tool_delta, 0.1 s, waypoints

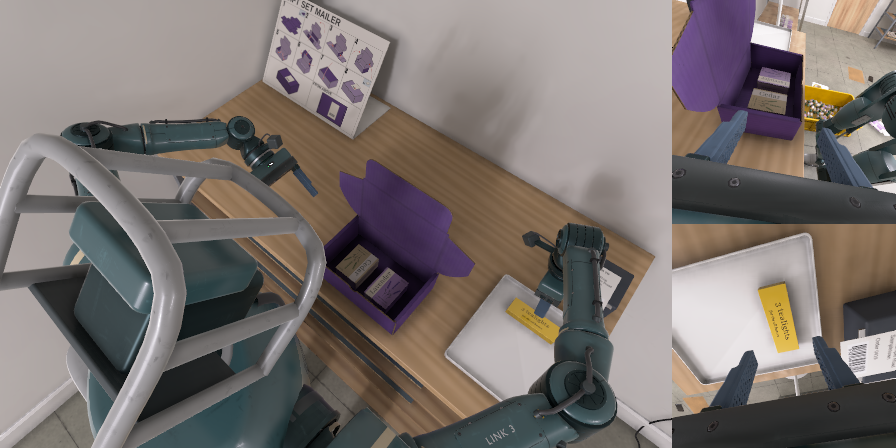R 440 854 358, 11 99 -10, 68 0 74, 63. L -100 794 576, 64 49 -59, -68 1 -73, 80. Base. Camera 1811, -1 84 55, 100 2 0

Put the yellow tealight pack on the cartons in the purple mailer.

R503500520500500501500 L499499500500499499500 B500500500
